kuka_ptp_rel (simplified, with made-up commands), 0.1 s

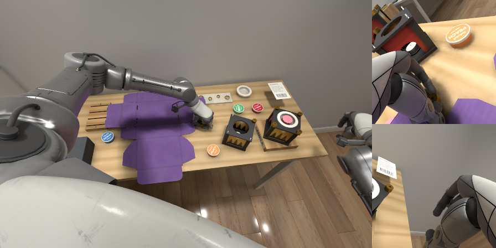R joints 12 43 -22 121 9 -67 42, 625 -335 993, 30 -6 -95, 95 0 31, 14, tips 16 29 122, 18 72 124, 7 47 80, -11 43 71. L joints 53 48 -80 94 95 -38 -49, 571 143 804, 0 0 -100, 0 100 0, 5, tips 17 -35 122, 18 -67 124, 7 -47 80, -11 -44 71. Torso joints 826. Base. Head 24 56. Camera 121 28 1512, 51 23 -83, 40 -92 0

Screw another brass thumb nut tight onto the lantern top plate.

L: GRIP(1.5)
L: SET_thumb({thumb_x 0.1, thumb_y -2.5, thumb_z -0.8})
L: SET_index({index_x 0.4, index_y 2.6, index_z -1.3})
L: SET_middle({middle_x 0.1, middle_y 0.2, middle_z -2.6})
L: SET_ring({ring_x 0.0, ring_y -0.1, ring_z -1.7})
